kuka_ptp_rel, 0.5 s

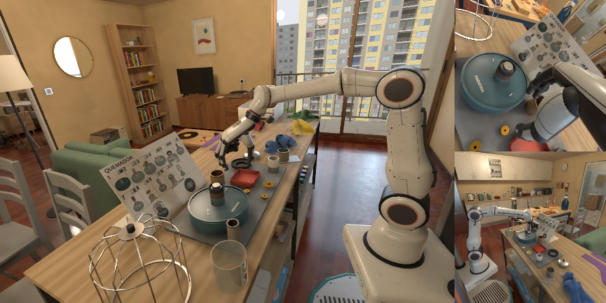R joints 29 5 97 13 64 -76, 601 -179 995, -1 -1 -100, 96 28 -1, 76, tips 21 18 177, 33 115 178, 9 115 178, -14 57 94, -30 55 85. Torso joints 367. Camera 455 656 1426, 20 -89 -40, -98 -18 -8

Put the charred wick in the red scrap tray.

PTP_REL {A1 -11.71, A2 4.10, A3 -5.45, A4 -1.40, A5 -0.44, A6 4.17}
